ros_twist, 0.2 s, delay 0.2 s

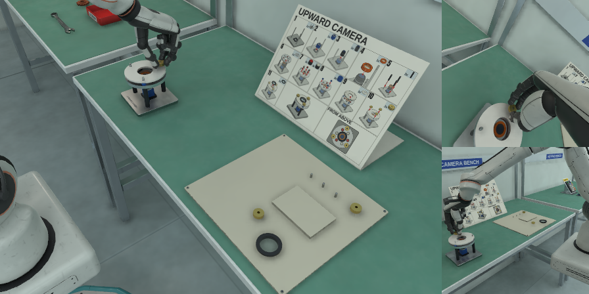R 641 344 120, 0 0 -100, 100 -4 0, 11, tips 16 49 175, 35 82 178, 7 82 178, -15 61 80, -31 60 72. Camera 101 -565 720, 48 56 -68, 76 -65 0

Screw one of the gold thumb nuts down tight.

twist: {linear: {x: -0.001, y: -0.002, z: 0.000}, angular: {x: 0.01, y: 0.00, z: -0.04}}
gripper: {position: 0.000}
thumb: {thumb_x: 0.005, thumb_y: 0.001, thumb_z: -0.001}
index: {index_x: 0.000, index_y: 0.000, index_z: 0.000}
middle: {middle_x: 0.000, middle_y: 0.000, middle_z: 0.000}
ring: {ring_x: 0.000, ring_y: 0.000, ring_z: 0.000}
little: {little_x: 0.000, little_y: 0.000, little_z: 0.000}
